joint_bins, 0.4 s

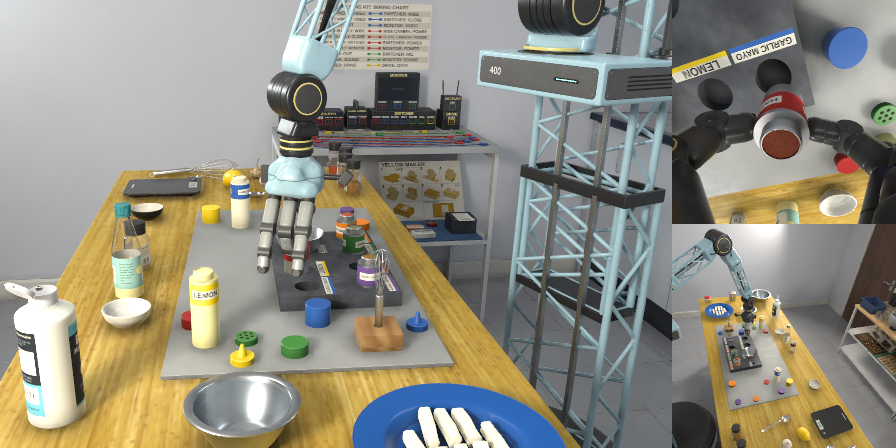R joints -4 55 -1 103 2 22 -48, 708 45 1020, 0 0 -100, 64 76 1, 39, tips 0 -34 158, 30 108 170, 0 28 159, -30 108 169. Torso joints 820. Base. Camera 1219 1116 1455, -46 -83 -31, -88 48 2

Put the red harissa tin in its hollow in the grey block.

132 111 123 186 158 89 169 42 128 128 128 128 122 131 128 128 128 128 121 131 128 128 128 128
